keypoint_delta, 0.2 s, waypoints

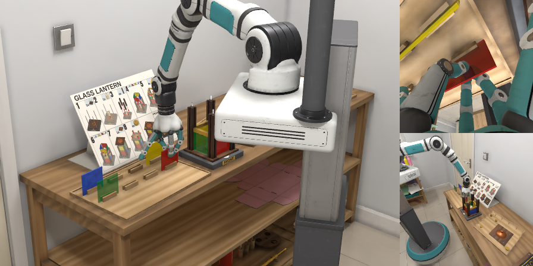R -98 920 1981, 7 100 -6, 78 -9 -62, 0, tips 0 -7 145, 109 -35 133, 6 7 147, -5 7 147, -108 -35 133. Base. Camera 988, 0 39 92, 100 -1 0

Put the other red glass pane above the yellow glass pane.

R500490500478503519524498482t500529475i494502505m481476476r519474474l506502505 B500500500
